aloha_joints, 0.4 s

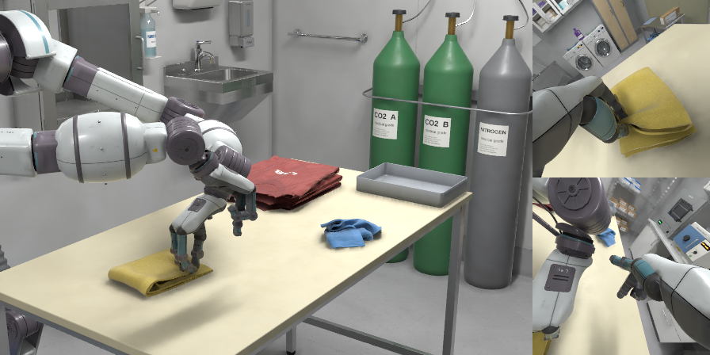R joints 100 14 -78 63 84 -56 -18, 883 122 155, 0 0 -100, 47 89 0, 0, tips 81 108 104, 24 71 157, 8 54 93. L joints 81 39 -64 81 99 -68 -63, 748 123 37, 0 -5 -100, 4 100 -5, 8, tips 20 -39 154, 30 -69 155, 5 -65 155. Torso joints 472. Base. Camera 1885 -1125 764, -56 77 -29, 81 59 0
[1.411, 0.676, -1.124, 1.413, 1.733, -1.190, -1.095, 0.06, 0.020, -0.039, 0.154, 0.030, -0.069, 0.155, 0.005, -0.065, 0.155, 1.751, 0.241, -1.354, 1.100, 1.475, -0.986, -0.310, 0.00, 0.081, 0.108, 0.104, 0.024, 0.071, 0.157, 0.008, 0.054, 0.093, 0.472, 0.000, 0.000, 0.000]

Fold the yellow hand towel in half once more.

[1.414, 0.677, -1.123, 1.416, 1.733, -1.192, -1.090, 0.00, 0.022, -0.057, 0.149, 0.029, -0.057, 0.151, 0.006, -0.060, 0.152, 1.751, 0.241, -1.354, 1.100, 1.475, -0.986, -0.310, 0.00, 0.034, 0.051, 0.096, 0.024, 0.072, 0.157, 0.008, 0.054, 0.093, 0.472, 0.000, 0.000, 0.000]
